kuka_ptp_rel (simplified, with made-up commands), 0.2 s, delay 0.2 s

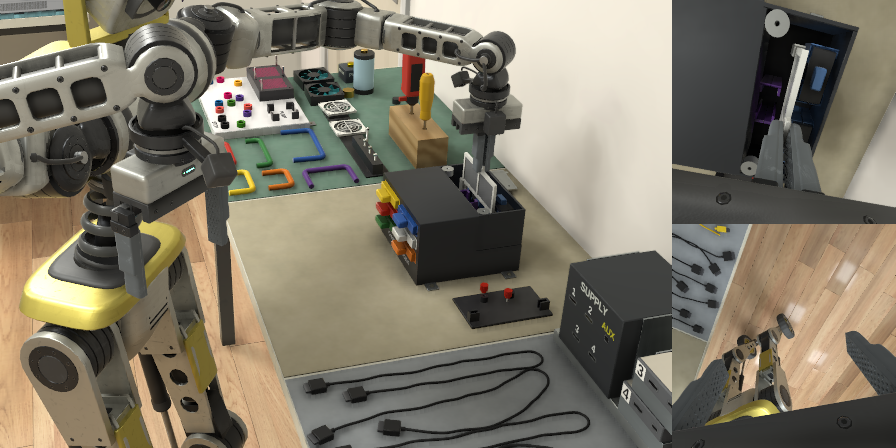R joints 11 115 16 118 -54 100 -131, 289 -349 413, 0 0 -100, -29 -96 0, 110. L joints 73 64 -75 77 -97 89 -45, 476 444 173, -1 0 -100, 83 55 -1, 4. Torso joints 474. Base. Camera 691 -1079 931, -26 82 -50, 95 31 1

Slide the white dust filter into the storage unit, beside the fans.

R: PTP_REL {A1 -0.11, A2 0.07, A3 0.06, A4 -0.03, A5 0.03, A6 -0.06, A7 -0.01}
L: PTP_REL {A1 -1.10, A2 -0.22, A3 -0.28, A4 -0.41, A5 -0.19, A6 -1.38, A7 -0.15}
L: GRIP(2.1)
